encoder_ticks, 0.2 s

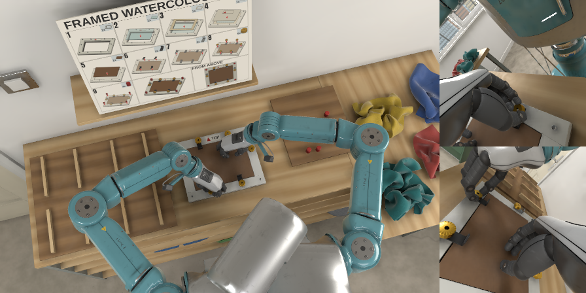R joints 101 34 -97 100 94 -45 -11, 514 -38 852, 0 0 -100, 26 96 0, 18, tips 16 32 123, 24 63 125, 6 65 125. L joints 106 35 -104 106 124 -58 -66, 409 62 856, 0 -1 -100, 55 83 0, 12, tips 19 -33 124, 24 -61 125, 6 -59 125. Torso joints 203. Base. Camera 65 119 2159, 35 -9 -93, -25 -97 0
3196,2432,939,3185,3118,1534,1918,18,16,32,123,24,63,125,6,65,125,3258,2445,867,3256,3456,1389,1297,12,19,-33,124,24,-61,125,6,-59,125,203,0,0,2048

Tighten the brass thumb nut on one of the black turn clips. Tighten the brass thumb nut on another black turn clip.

3187,2431,933,3180,3113,1538,1914,23,16,28,124,24,66,126,6,66,125,3251,2401,877,3201,3492,1301,1171,0,16,-56,115,22,-50,121,6,-50,120,203,0,0,2048
